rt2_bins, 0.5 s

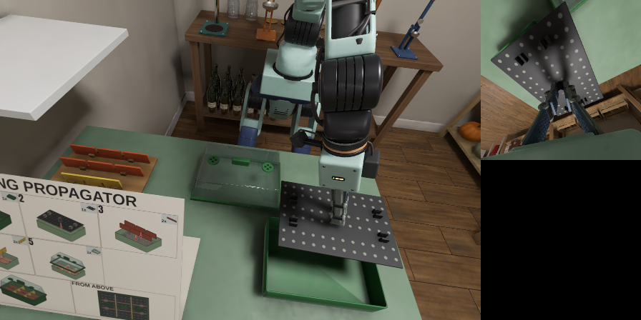R 597 106 169, 9 32 -94, -96 28 0, 15. Base. Camera 858 -90 584, -65 -5 -76, -16 98 7

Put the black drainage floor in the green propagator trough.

0 140 106 95 129 129 125 255 128 128 128
